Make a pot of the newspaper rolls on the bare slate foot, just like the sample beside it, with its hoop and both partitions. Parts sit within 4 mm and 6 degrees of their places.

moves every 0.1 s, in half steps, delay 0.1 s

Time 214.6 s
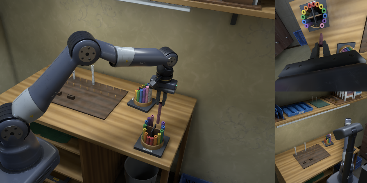C533 R534663474499600500406499535014e459585443

R494500438
R484508461
R489516483
R494514496
hold
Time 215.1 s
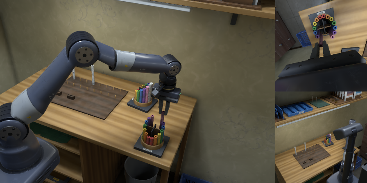C533 R535666462499600500406499535014e459583436

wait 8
R497498499
hold
hold
hold
R496504495
R496510491
R497510493
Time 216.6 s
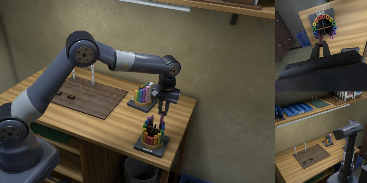C533 R534667462500600500406500535014e459583436

R497510497
R497510499
R498510501
R500506500
hold
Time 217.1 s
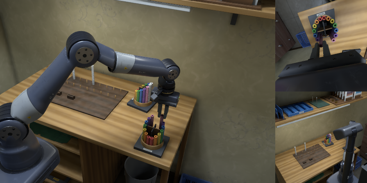C533 R534670461500600500406500535014e459583436

hold
R497498499
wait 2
R498512501
R496522501
R496522501
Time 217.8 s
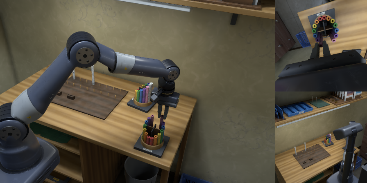C533 R534672461499600500406500535014e460584437

R498514501
hold
R499502498500500500514
hold
hold
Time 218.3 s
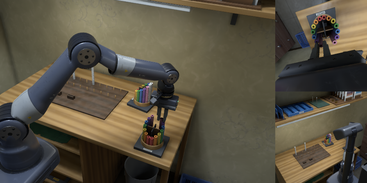C533 R534674461500600500406500535023e460585437

hold
R498498501
R498486501
R494472507
R476468527
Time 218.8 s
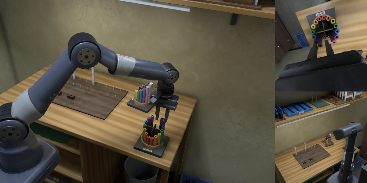C533 R534672462499600500406500535028e459584437

R457474550
R443484568
R435492580500498500500
R432494583
R430494582500498500500
